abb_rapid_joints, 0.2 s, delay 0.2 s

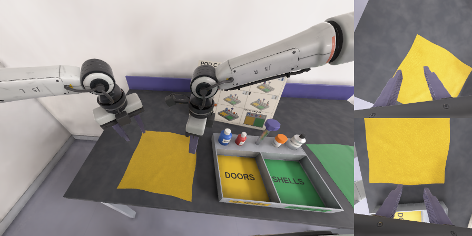R joints 116 23 -123 108 -72 64 6, 410 -95 119, 0 0 -100, 92 -39 0, 53. L joints 100 38 -102 108 -91 77 96, 464 129 136, 14 -6 -99, 41 -90 11, 54. Torso joints 383. Base. Head -5 46. Camera 150 -7 533, 69 -6 -72, -9 -100 0
T_ROB_R: MoveAbsJ [116.1,23.5,-122.6,108.4,-71.9,63.7,6.4], vmax, fine, tool0;
T_ROB_R: g_MoveTo 52.7;
T_ROB_L: MoveAbsJ [100.1,37.7,-101.6,108.2,-90.8,76.5,95.5], vmax, fine, tool0;
T_ROB_L: g_MoveTo 53.8;
Set_torso [383.4];
Set_base [0.0,0.0,0.0];
Set_head [-5.1,46.0];

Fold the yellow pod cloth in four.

T_ROB_R: MoveAbsJ [113.7,21.9,-124.3,110.3,-75.7,60.2,7.2], vmax, fine, tool0;
T_ROB_L: MoveAbsJ [97.5,37.5,-103.3,106.9,-91.6,76.7,111.5], vmax, fine, tool0;
Set_torso [382.0];
